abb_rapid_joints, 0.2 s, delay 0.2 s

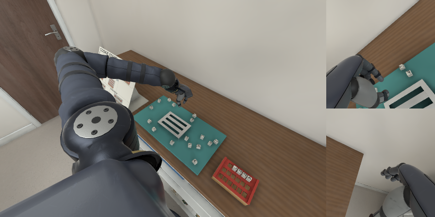R joints 114 52 -75 114 84 -97 61, 486 -199 471, 0 0 -100, 100 0 0, 96, tips 15 -12 123, 21 106 124, 4 106 125, -13 107 122, -28 104 102. L joints 89 96 -107 122 49 -49 56, 434 443 154, 0 -1 -100, -98 -22 0, 9, tips 15 -30 124, 15 -65 125, 7 -43 75, -10 -40 66, -21 -39 60. Torso joints 820. Base. Head 59 47. Camera 91 68 651, 35 58 -73, 85 -52 0
T_ROB_R: MoveAbsJ [113.7,51.6,-74.9,113.6,84.3,-97.5,60.6], vmax, fine, tool0;
T_ROB_R: g_MoveTo 96.0;
T_ROB_R: Set_thumb [14.9,-12.1,123.1];
T_ROB_R: Set_index [21.1,105.7,124.2];
T_ROB_R: Set_middle [4.0,106.3,125.3];
T_ROB_R: Set_ring [-12.5,106.7,121.6];
T_ROB_R: Set_little [-28.1,104.4,102.2];
T_ROB_L: MoveAbsJ [88.6,95.9,-107.0,122.0,49.2,-48.6,55.8], vmax, fine, tool0;
T_ROB_L: g_MoveTo 9.4;
T_ROB_L: Set_thumb [14.6,-29.5,124.0];
T_ROB_L: Set_index [15.0,-64.7,125.2];
T_ROB_L: Set_middle [6.7,-43.3,74.6];
T_ROB_L: Set_ring [-9.9,-39.9,66.2];
T_ROB_L: Set_little [-20.9,-39.0,59.5];
Set_torso [820.5];
Set_base [0.0,0.0,0.0];
Set_head [58.7,47.1];

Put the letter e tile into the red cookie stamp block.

T_ROB_L: MoveAbsJ [85.6,96.2,-108.4,119.3,38.9,-62.9,87.1], vmax, fine, tool0;
T_ROB_L: Set_thumb [14.8,-30.1,124.0];
T_ROB_L: Set_index [14.6,-64.4,125.1];
T_ROB_L: Set_middle [6.6,-43.4,74.8];
T_ROB_L: Set_ring [-9.9,-39.8,66.2];
T_ROB_L: Set_little [-20.6,-39.0,59.6];
